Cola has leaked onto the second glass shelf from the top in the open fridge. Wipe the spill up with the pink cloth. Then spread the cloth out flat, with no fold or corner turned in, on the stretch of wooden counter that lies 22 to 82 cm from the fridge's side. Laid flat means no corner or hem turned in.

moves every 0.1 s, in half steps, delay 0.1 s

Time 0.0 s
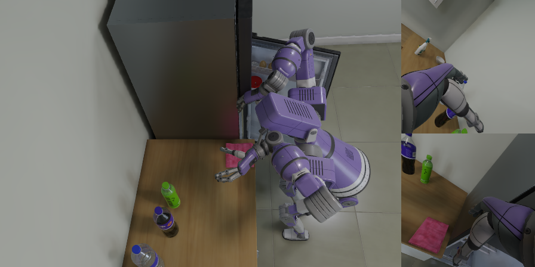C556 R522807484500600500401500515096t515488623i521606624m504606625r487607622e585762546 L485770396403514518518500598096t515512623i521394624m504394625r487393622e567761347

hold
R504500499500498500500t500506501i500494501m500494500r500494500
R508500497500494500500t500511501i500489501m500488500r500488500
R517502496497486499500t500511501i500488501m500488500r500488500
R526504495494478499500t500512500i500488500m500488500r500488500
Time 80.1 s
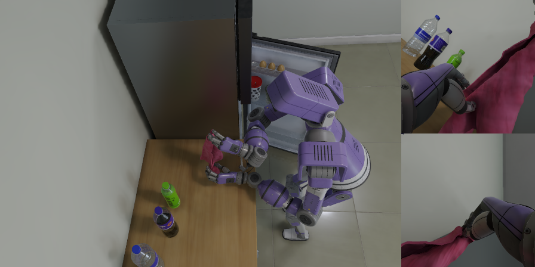C556 R474799445427505569455421458000t515539625i521551626m509553627r487547622e533838493 L469860439432514572572529563027t515474624i521432625m504432625r487432621e579867377

hold
hold
hold
hold
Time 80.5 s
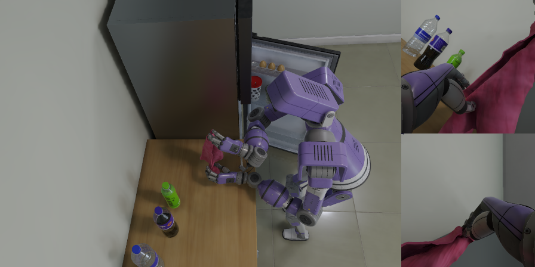C556 R474799445427505569455421458000t515539625i521551626m509553627r487547622e533838493 L469860439432514572572529563027t515474624i521432625m504432625r487432621e579867377

hold
L506502494t500501500m500499500r500499500
L516502487
L530500476
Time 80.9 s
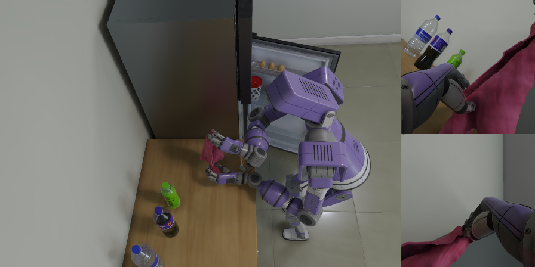C556 R474800445427505569455421458000t515539625i521551626m509553627r487547622e533838493 L469860439432514572572529563027t515474624i521432625m504432625r487432621e579866377

L540498469
L549498468
L552496473
L543496479501500502500
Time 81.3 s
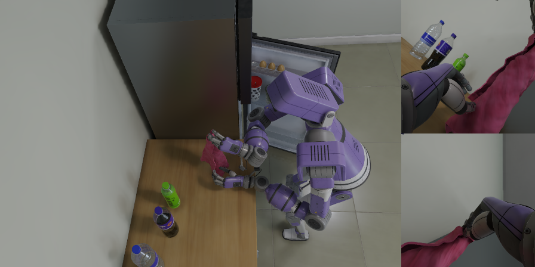C556 R474799445427505569455421458000t515539625i521551626m509553627r487547622e533838493 L478860433432515572572529563028t515475624i521432625m504431625r487431621e587865372

L529498486
L513500494
hold
L500500500
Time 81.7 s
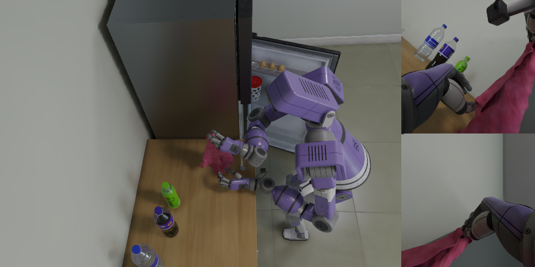C556 R474799445427505569455421458000t515539625i521551626m509553627r487547622e533838493 L483859430432514572572529563028t515475624i521432625m504431625r487431621e594863369

hold
hold
hold
hold
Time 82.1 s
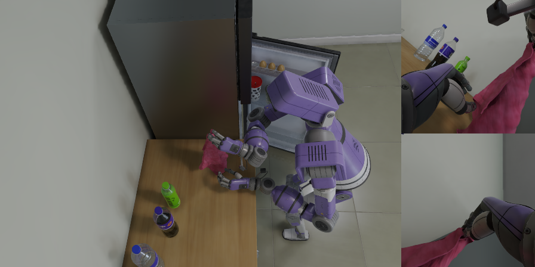C556 R474799445427505569455421458000t515539625i521551626m509553627r487547622e533838493 L483859430432514572572529563028t515475624i521432625m504431625r487431621e594863369

hold
hold
hold
hold
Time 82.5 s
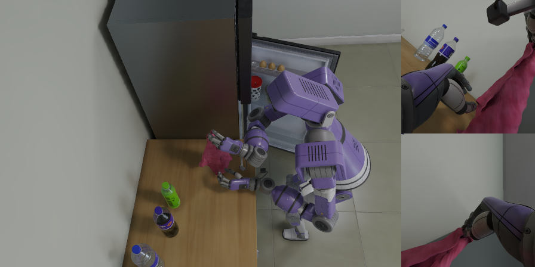C556 R474799445427505569455421458000t515539625i521551626m509553627r487547622e533838493 L483859430432514572572529563028t515475624i521432625m504431625r487431621e594863369

hold
hold
hold
hold
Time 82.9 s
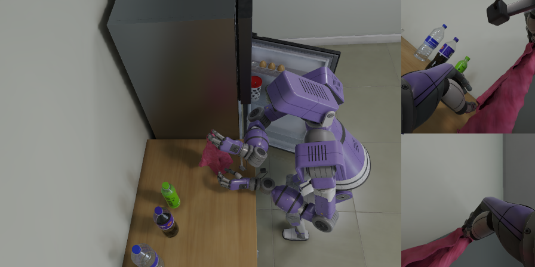C556 R474799445427505569455421458000t515539625i521551626m509553627r487547622e533838493 L483859430432514572572529563028t515475624i521432625m504431625r487431621e594863369

hold
hold
hold
hold
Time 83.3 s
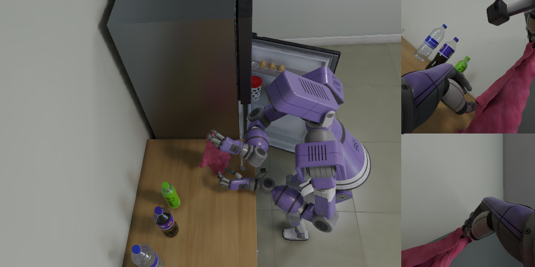C556 R474799445427505569455421458000t515539625i521551626m509553627r487547622e533838493 L483859430432514572572529563028t515475624i521432625m504431625r487431621e594863369

hold
hold
hold
hold
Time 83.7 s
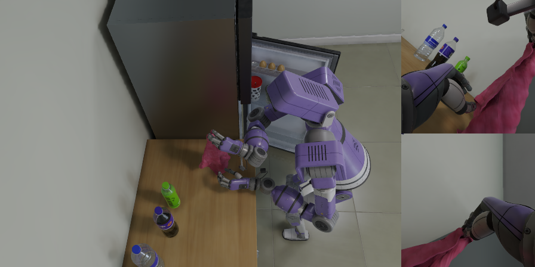C556 R474799445427505569455421458000t515539625i521551626m509553627r487547622e533838493 L483859430432514572572529563028t515475624i521432625m504431625r487431621e594863369

hold
hold
hold
hold
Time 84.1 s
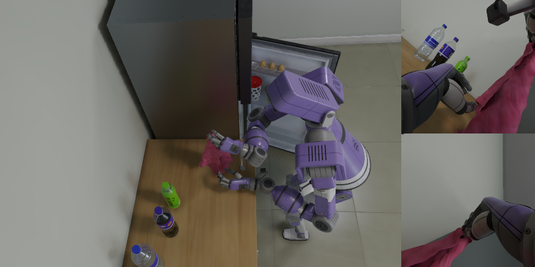C556 R474799445427505569455421458000t515539625i521551626m509553627r487547622e533838493 L483859430432514572572529563028t515475624i521432625m504431625r487431621e594863369

hold
hold
hold
hold
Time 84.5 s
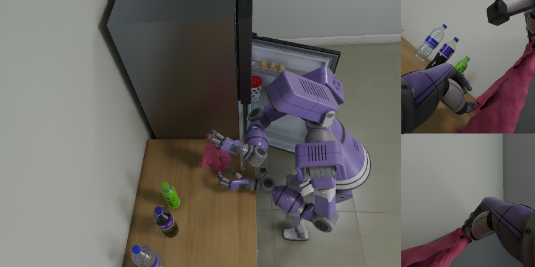C556 R474799445427505569455421458000t515539625i521551626m509553627r487547622e533838493 L483859430432514572572529563028t515475624i521432625m504431625r487431621e594863369

hold
hold
hold
hold
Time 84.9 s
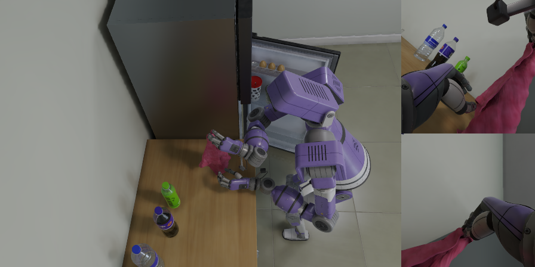C556 R474799445427505569455421458000t515539625i521551626m509553627r487547622e533838493 L483859430432514572572529563028t515475624i521432625m504431625r487431621e594863369

hold
hold
hold
hold
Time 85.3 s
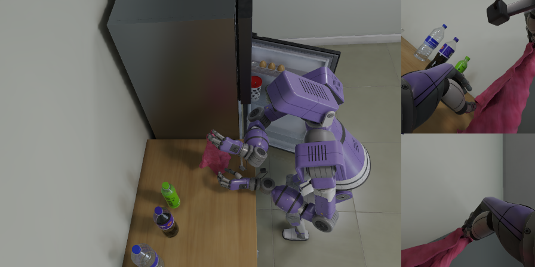C556 R474799445427505569455421458000t515539625i521551626m509553627r487547622e533838493 L483859430432514572572529563028t515475624i521432625m504431625r487431621e594863369

hold
hold
hold
hold
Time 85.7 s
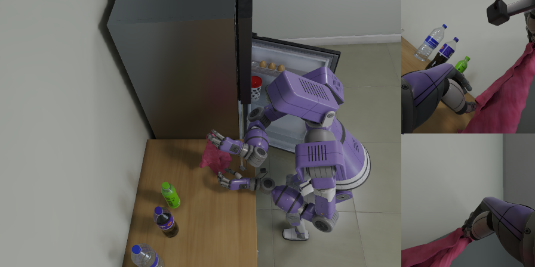C556 R474799445427505569455421458000t515539625i521551626m509553627r487547622e533838493 L483859430432514572572529563028t515475624i521432625m504431625r487431621e594863369

hold
hold
hold
hold
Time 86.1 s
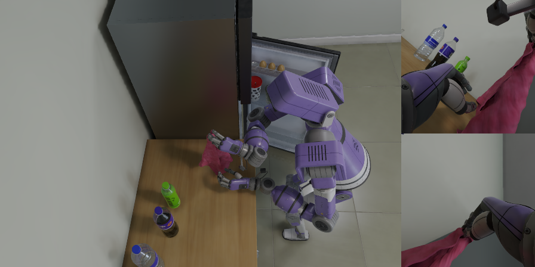C556 R474799445427505569455421458000t515539625i521551626m509553627r487547622e533838493 L483859430432514572572529563028t515475624i521432625m504431625r487431621e594863369

hold
hold
hold
hold
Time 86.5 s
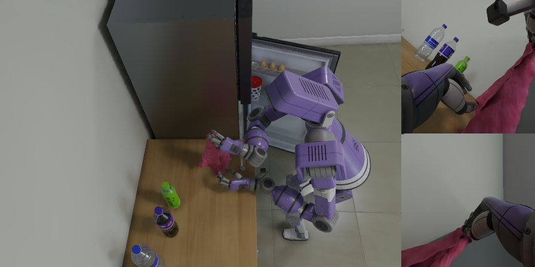C556 R474799445427505569455421458000t515539625i521551626m509553627r487547622e533838493 L483859430432514572572529563028t515475624i521432625m504431625r487431621e594863369

hold
hold
hold
hold
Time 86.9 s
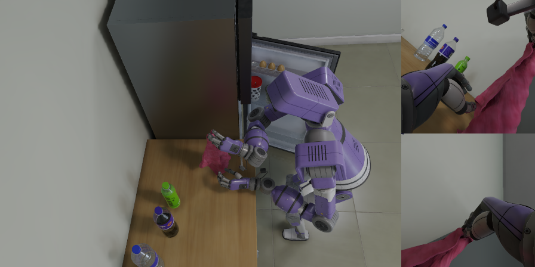C556 R474799445427505569455421458000t515539625i521551626m509553627r487547622e533838493 L483859430432514572572529563028t515475624i521432625m504431625r487431621e594863369

hold
L503500505
L508498512
L514498525
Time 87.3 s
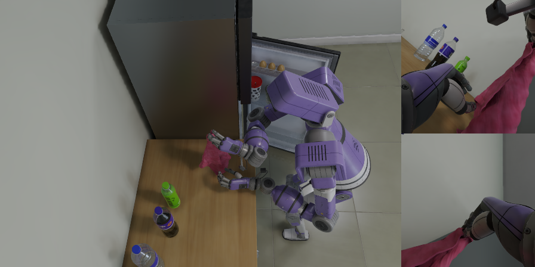C556 R474799445427505569455421458000t515539625i521551626m509553627r487547622e533838493 L484859431432514572572529563028t515475624i521432625m504431625r487431621e594863369

L516498532
L520498537
L520496535
L516496528
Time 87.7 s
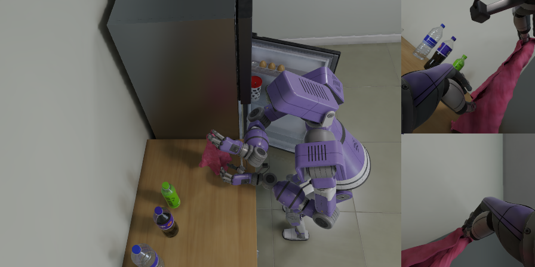C556 R474799445427505569455421458000t515539625i521551626m509553627r487547622e533838493 L487859438432514572572529563028t515475624i521432625m504431625r487431621e595864373

L509498518
L504500509
hold
hold
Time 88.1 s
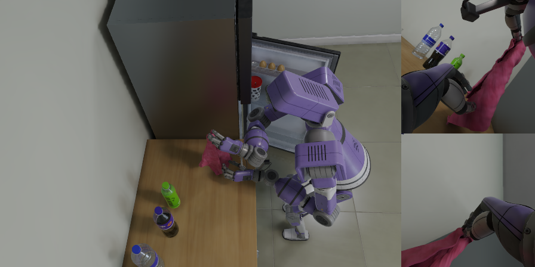C556 R474799445427505569455421458000t515539625i521551626m509553627r487547622e533838493 L489858441432514572572529563028t515475624i521432625m504431625r487431621e597865376

hold
hold
hold
hold
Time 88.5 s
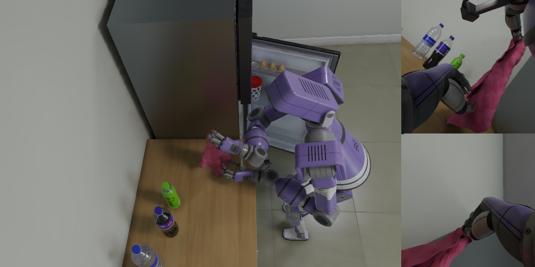C556 R474799445427505569455421458000t515539625i521551626m509553627r487547622e533838493 L489858441432514572572529563028t515475624i521432625m504431625r487431621e597865376

hold
hold
hold
L494496499
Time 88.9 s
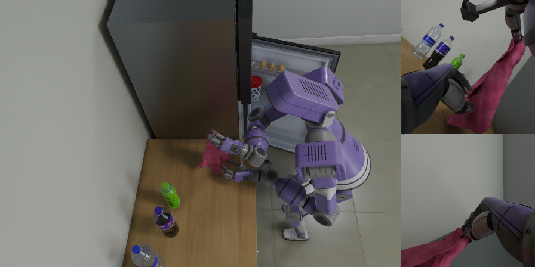C556 R474799445427505569455421458000t515539625i521551626m509553627r487547622e533838493 L489858441432514572572529563028t515475624i521432625m504431625r487431621e597865376

L489490498
L482482498
L477478498
L475476498
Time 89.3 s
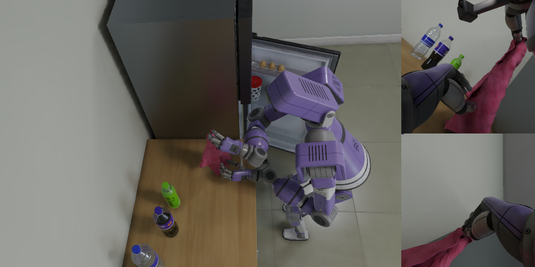C556 R474799445427505569455421458000t515539625i521551626m509553627r487547622e533838493 L486856441432514572572529563028t515475624i521432625m504431625r487431621e594865375

L475478498
L476484499
L477492501
L477498501
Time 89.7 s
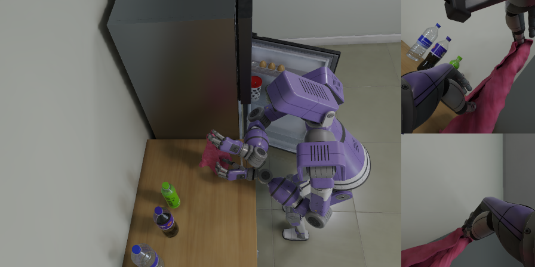C556 R474799445427505569455421458000t515539625i521551626m509553627r487547622e533838493 L481852440432514572572529563028t515475624i521432625m504431625r487431621e588865374

L477502501
L479504501
L483506499
L488512493
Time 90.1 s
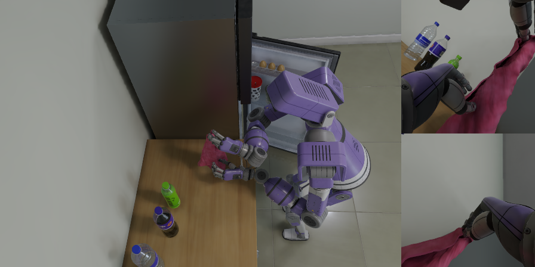C556 R474799445427505569455421458000t515539625i521551626m509553627r487547622e533838493 L477852441432514572572529563028t515475624i521432625m504431625r487431621e584866375

L495516489
L498518487
L497518488
L498516489
